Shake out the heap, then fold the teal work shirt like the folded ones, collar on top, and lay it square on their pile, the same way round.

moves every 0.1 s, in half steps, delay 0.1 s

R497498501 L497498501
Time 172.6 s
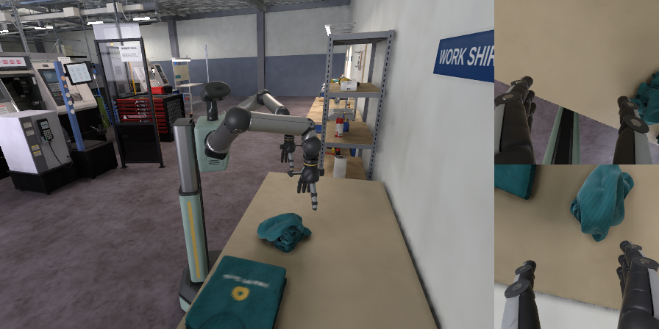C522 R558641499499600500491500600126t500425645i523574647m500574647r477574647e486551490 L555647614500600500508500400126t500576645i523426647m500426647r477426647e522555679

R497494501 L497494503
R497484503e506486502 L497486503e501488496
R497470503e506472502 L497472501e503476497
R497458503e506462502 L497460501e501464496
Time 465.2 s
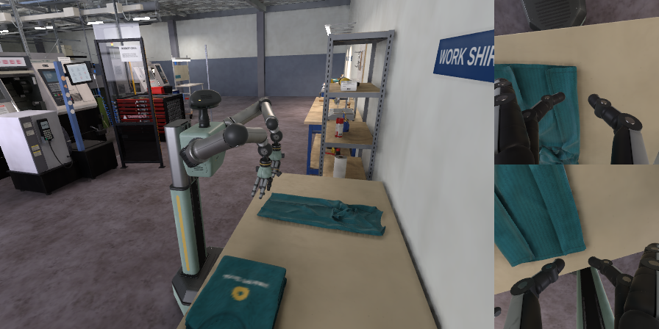C522 R516667570500600500444500417036t500472645i523601631m500526647r477602629e481571509 L538667634498600497548503588035t500528645i523401633m500474647r477397629e526571704

B498517483
L497498497 B499508492
hold
R497500497
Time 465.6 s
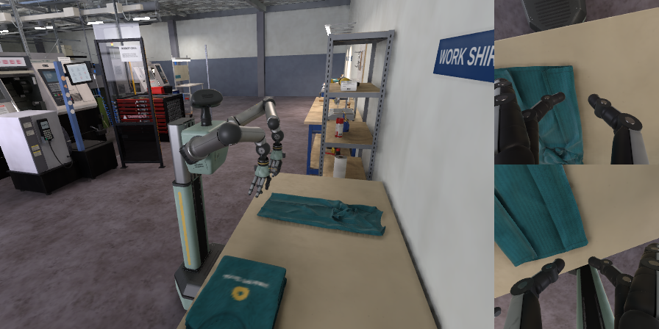C522 R514667573500600500439500420036t500472645i523601631m500526647r477602629e475571514 L540667635498600497553503585035t500528645i523401633m500474647r477397629e532571706

hold
hold
hold
R498510499500496500500 L498510499498498499500
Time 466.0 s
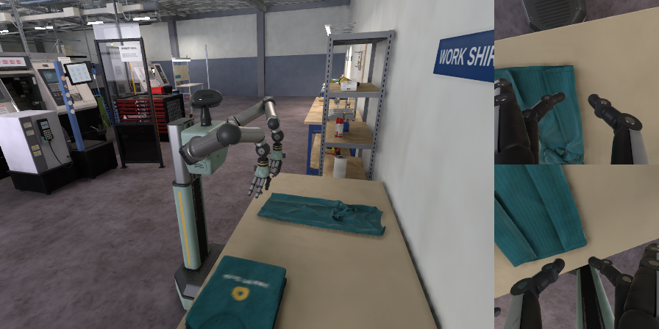C522 R514667572500600500439500420036t500472645i523601631m500526647r477602629e475571514 L540667635498600498553503585035t500528645i523401633m500474647r477397629e532571706

R497524497500492500500 L498524493497494501500
R495538494497488501500 L497538491497490501500
R497546491497484501500 L495548488497488501500
R494550492497484501500 L496552486495488503500
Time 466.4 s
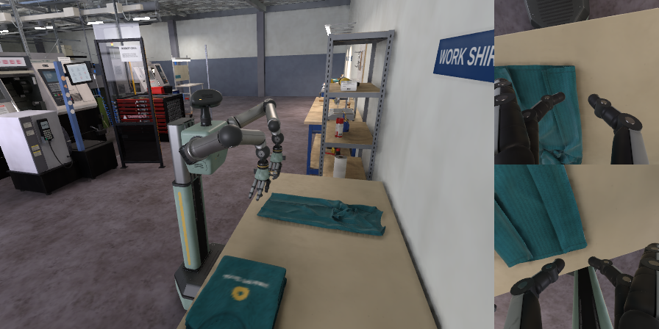C522 R514674572499600499446499416036t500472645i523601631m500526647r477602629e478575514 L540673633498600496548505588035t500528645i523401633m500474647r477397629e534576705

R494550492497484501500 L496552486495488503500
R494552492498482499500 L495552488496488501500
R494550492498482499500 L495550488496488501500e512532487
R495540494497486501500 L497540489496490501500e509524492
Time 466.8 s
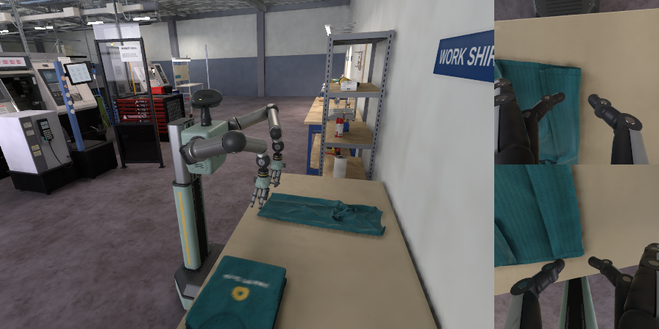C522 R513684570499600498456498410036t500472645i523601631m500526647r477602629e481580514 L539684631496600493541508591035t500528645i523401633m500474647r477397629e537583703

R497528497498490499500 L498528493496494501500e506520494
R498512499 L497514497
hold
hold
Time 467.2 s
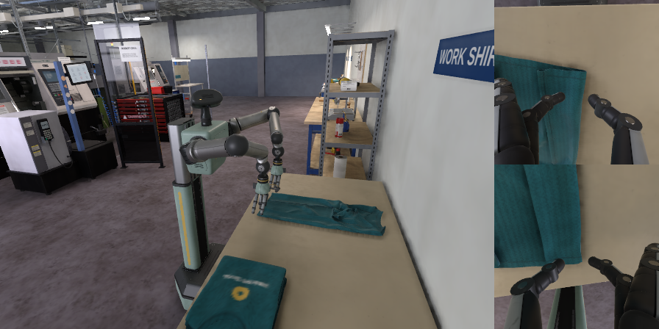C522 R513690569499600497463497407036t500472645i523601631m500526647r477602629e483583514 L539691629496599490536510593035t500528645i523401633m500474647r477397629e539587702

hold
R498506499 L498504499
R498514499 L498514499
R499524502 L498524499
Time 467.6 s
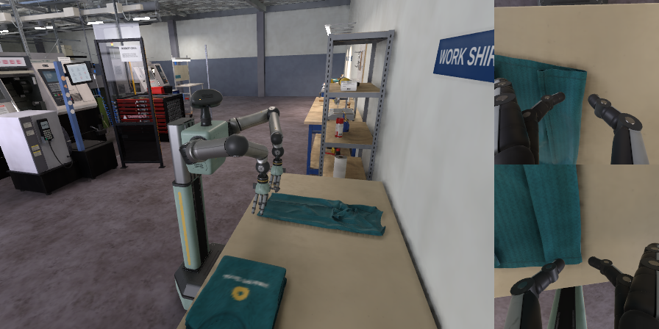C522 R513692569499600497463497407036t500472645i523601631m500526647r477602629e483585514 L539692629496599490536511593035t500528645i523401633m500474647r477397629e539588702

R499530502 L498528499500498500500
R497532501e512516508 L498530499
R497530501500500500500 L497530501
R497524501 L497524501
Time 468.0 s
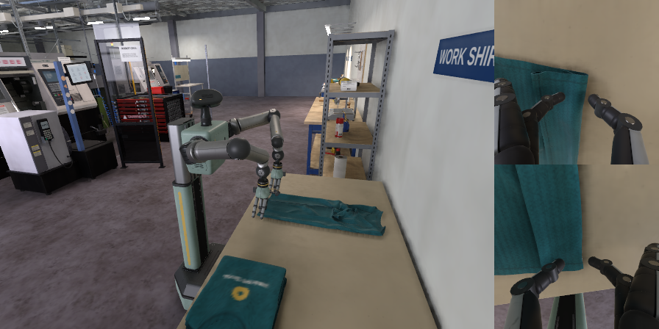C522 R513698569499600497463496407036t500472645i523601631m500526647r477602629e485588516 L539698628496599490535510593035t500528645i523401633m500474647r477397629e540592700

R499518502 L498516499
R499508502 L498508499
hold
hold
